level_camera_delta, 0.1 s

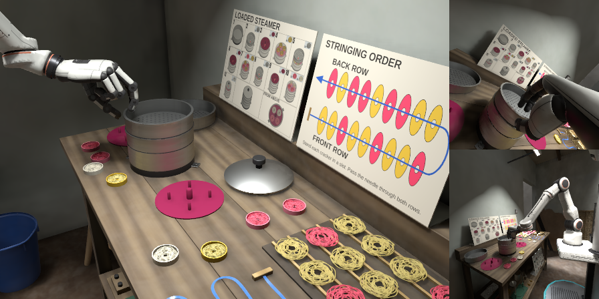R -290 438 1125, 46 89 2, 89 -46 6, 27, tips 21 42 176, 34 90 178, 9 90 178, -14 56 91, -30 55 84. Base. Camera 613, -1 45 89, 100 1 0

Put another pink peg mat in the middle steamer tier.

R499482513500503504501t500500500i500500500m500500500r500501502l500500500 B500500500
